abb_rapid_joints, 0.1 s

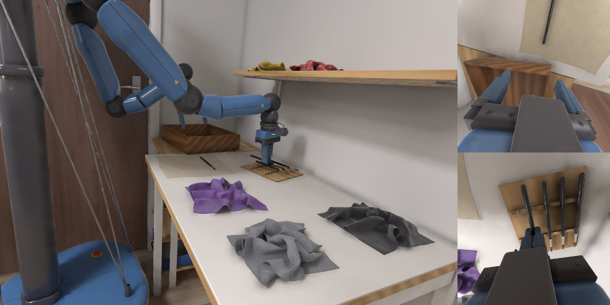R joints 8 37 61 1 -93 -105, 656 -289 54, 7 1 -100, 99 12 7, 7. L joints -27 14 114 -5 -114 -74, 489 29 148, 25 -4 -97, -96 14 -26, 94. Torso joints 629. Base. Camera -46 -1047 336, 55 80 -25, 83 -54 8
T_ROB_R: MoveAbsJ [7.7,36.6,60.7,1.2,-93.4,-104.6], vmax, fine, tool0;
T_ROB_R: g_MoveTo 6.8;
T_ROB_L: MoveAbsJ [-26.9,13.6,114.1,-5.1,-113.6,-74.0], vmax, fine, tool0;
T_ROB_L: g_MoveTo 94.0;
Set_torso [628.7];
Set_base [0.0,0.0,0.0];

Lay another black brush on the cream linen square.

T_ROB_R: MoveAbsJ [6.9,34.8,64.1,1.0,-95.5,-103.0], vmax, fine, tool0;
T_ROB_R: g_MoveTo 0.0;
T_ROB_L: MoveAbsJ [-26.9,13.6,114.2,-5.1,-113.6,-74.0], vmax, fine, tool0;
